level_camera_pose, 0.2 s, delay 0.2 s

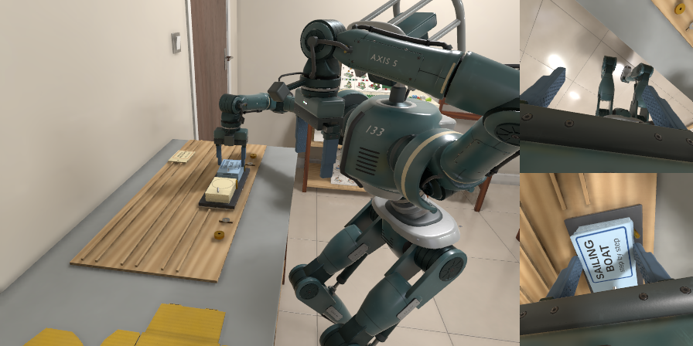R -90 492 1106, 0 100 -1, 99 0 -10, 73. L 105 252 594, 0 100 0, -27 0 96, 110. Base. Camera 560, 1 43 90, 100 -2 0
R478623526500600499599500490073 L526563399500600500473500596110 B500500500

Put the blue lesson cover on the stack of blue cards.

R478624526500600499599500485063
